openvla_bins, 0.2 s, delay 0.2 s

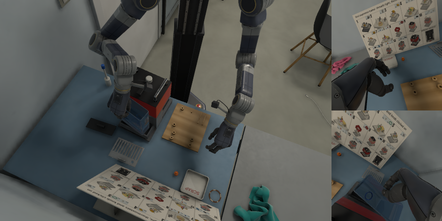R -163 7 919, 7 28 96, -45 87 -22, 0, tips 16 40 124, 18 52 125, 7 51 124, -10 43 56, -22 42 50. L 200 145 983, -33 39 86, 21 -85 47, 29, tips 15 -25 125, 24 -69 125, 7 -69 125, -10 -40 66, -21 -39 60. Base. Camera 1068, 4 -48 -88

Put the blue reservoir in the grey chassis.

129 127 130 125 125 120 0 127 127 128 128 128 128 128 128 128 128 128 128 128 128 128 128 128 128 128 128 128 77 128 128 128 128 128 128 128 128 128 128 128 128 128 128 128 128 128 128
